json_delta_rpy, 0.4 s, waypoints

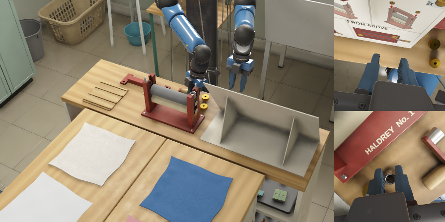R 530 15 33, 16 -19 -97, -78 -62 -1, 21. L 560 201 142, 20 -8 -98, -38 -93 0, 33. Base. Camera 1963 204 1342, -71 -15 -69, -14 99 -7

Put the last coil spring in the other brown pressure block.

{"right": {"position": {"x": 8.8, "y": -57.4, "z": 131.5}, "rotation": {"roll": 1.5, "pitch": 0.5, "yaw": 13.0}, "grip": 0.16}, "left": {"position": {"x": 0.1, "y": 0.0, "z": 0.0}, "rotation": {"roll": -0.1, "pitch": 0.0, "yaw": 0.1}}, "base": {"forward": 0.2, "left": -0.1, "turn_left": 0.0}}
